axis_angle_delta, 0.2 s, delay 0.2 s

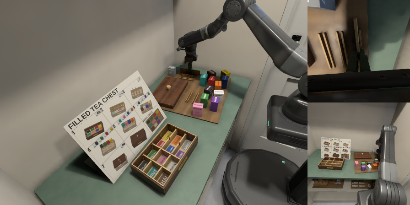R 663 -295 44, 0 0 -100, 0 -100 0, 4. Base. Camera 348 755 667, 41 -65 -64, -89 -45 -11

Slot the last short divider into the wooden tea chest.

position: 0.0 0.0 1.3; gripper: 0.0
base: 0.0 0.0 0.0
